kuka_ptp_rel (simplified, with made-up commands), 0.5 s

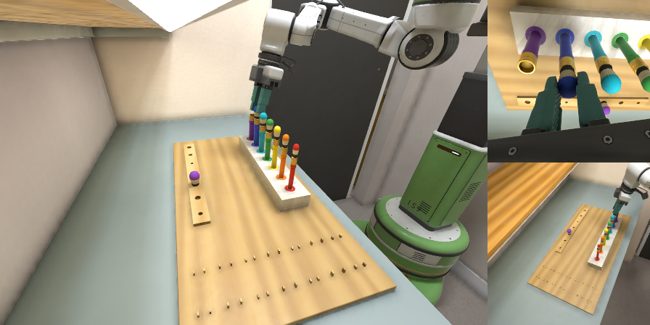R joints 72 105 -93 129 90 -67 44, 800 -100 1094, 24 7 -97, -26 97 1, 22. Torso joints 466. Camera 1030 531 1293, -24 -83 -51, -96 28 1

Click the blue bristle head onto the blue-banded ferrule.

PTP_REL {A1 -0.14, A2 0.29, A3 -1.06, A4 0.07, A5 -0.51, A6 1.02, A7 0.23}
GRIP(32.3)
